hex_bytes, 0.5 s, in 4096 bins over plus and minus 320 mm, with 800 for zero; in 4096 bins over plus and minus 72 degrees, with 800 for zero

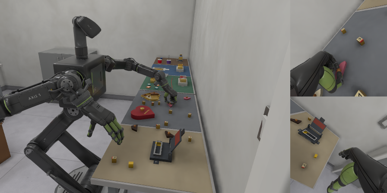R -133 408 605, 0 100 -1, 99 0 -16, 96, tips 15 -12 123, 21 106 124, 4 106 125, -13 107 122, -28 104 102. L 202 602 1320, 0 100 -1, -88 0 48, 2, tips 18 -33 105, 18 -58 107, 6 -44 72, -10 -41 64, -21 -39 58. Base. Camera 611, 1 38 92, 100 -3 0

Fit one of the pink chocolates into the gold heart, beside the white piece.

8008028018008008000008008008008008008008008008008008008008008008007F88257828117FD848FEB8008008007FF8068068017FF7E28018017E48058007EC800800800
